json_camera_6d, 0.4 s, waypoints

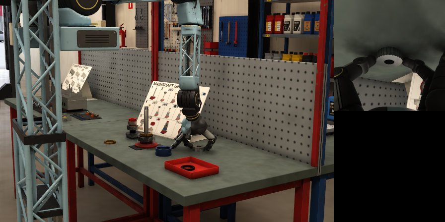R 149 167 2129, 20 79 58, -90 -7 42, 58, tips 0 -42 166, 30 123 159, 0 39 168, -30 123 158. Camera 544, 1 -99 -17
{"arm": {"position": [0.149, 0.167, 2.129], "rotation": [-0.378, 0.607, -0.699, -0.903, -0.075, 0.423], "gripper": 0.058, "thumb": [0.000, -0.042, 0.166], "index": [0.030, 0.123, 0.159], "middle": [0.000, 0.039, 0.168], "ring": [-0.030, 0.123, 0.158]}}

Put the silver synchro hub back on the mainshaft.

{"arm": {"position": [0.148, 0.171, 2.130], "rotation": [-0.379, 0.607, -0.698, -0.903, -0.079, 0.422], "gripper": 0.036, "thumb": [0.000, -0.024, 0.162], "index": [0.030, 0.119, 0.162], "middle": [0.000, 0.012, 0.158], "ring": [-0.030, 0.119, 0.162]}}
